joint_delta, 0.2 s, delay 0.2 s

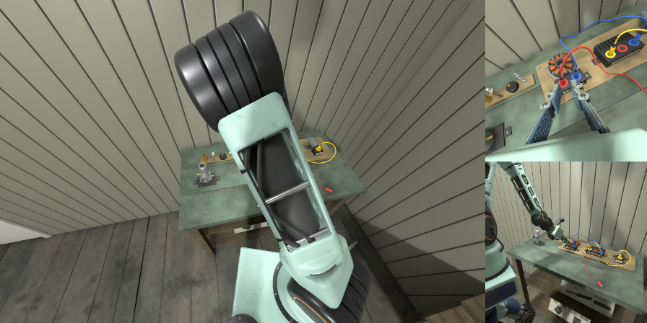R joints -57 36 -37 141 -5 -33 31, 501 133 85, 70 8 -71, 11 -99 0, 25. Torso joints 351. Base. Camera -5 146 682, 63 9 -77, 14 -99 0

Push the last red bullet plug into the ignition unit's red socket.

R663400560474231694475500 B500500500
